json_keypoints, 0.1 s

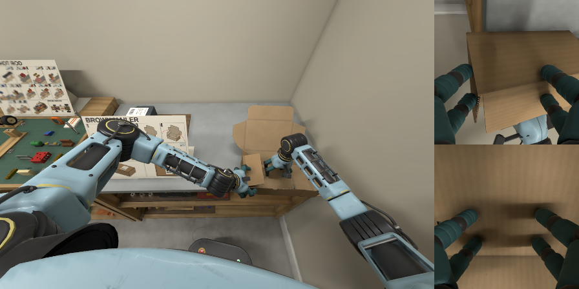R 509 -195 797, 1 0 -100, -16 99 0, 60, tips 19 -38 131, 19 38 131, -19 37 131, -19 -37 131. L 405 -61 851, 46 -48 -75, 88 37 30, 70, tips 19 43 131, 19 -43 131, -19 -43 131, -19 48 131. Base. Camera 122 18 1434, 61 12 -78, 20 -98 0
{"right": {"points": [507.9, -194.4, 917.2, 515.0, -233.9, 797.3, 502.1, -155.1, 797.2], "thumb": [18.6, -38.1, 131.2], "index": [18.6, 37.9, 131.0], "middle": [-18.6, 37.4, 131.2], "ring": [-18.6, -37.4, 131.3]}, "left": {"points": [349.9, -3.1, 941.2, 444.4, -44.0, 864.8, 365.2, -77.7, 838.1], "thumb": [18.6, 43.3, 130.8], "index": [18.6, -43.0, 131.5], "middle": [-18.6, -42.9, 131.0], "ring": [-18.6, 47.9, 131.2]}, "base": [0.0, 0.0, 0.000]}

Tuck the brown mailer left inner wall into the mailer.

{"right": {"points": [506.3, -195.2, 911.0, 513.6, -239.4, 791.1, 499.0, -151.4, 790.9], "thumb": [17.6, -41.1, 131.2], "index": [18.6, 47.9, 131.0], "middle": [-18.6, 43.4, 131.2], "ring": [-18.6, -46.4, 131.3]}, "left": {"points": [353.2, -6.2, 938.1, 445.0, -48.2, 860.1, 367.9, -79.7, 834.8], "thumb": [18.4, 43.3, 130.9], "index": [18.6, -40.5, 131.3], "middle": [-18.6, -39.5, 130.8], "ring": [-18.6, 32.9, 132.2]}, "base": [-0.1, 0.0, 0.000]}
